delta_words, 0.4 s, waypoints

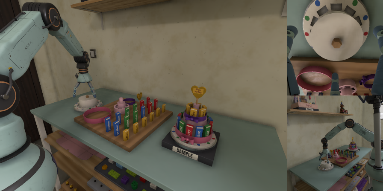R -400 331 949, 0 100 1, 90 0 45, 142, tips 0 -83 146, 72 42 145, -72 41 146. Base. Camera 1286, 0 34 94, 100 0 0

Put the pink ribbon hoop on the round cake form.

R right 57 up 41 near 87 ccw 26t500488494i509505493m490505493
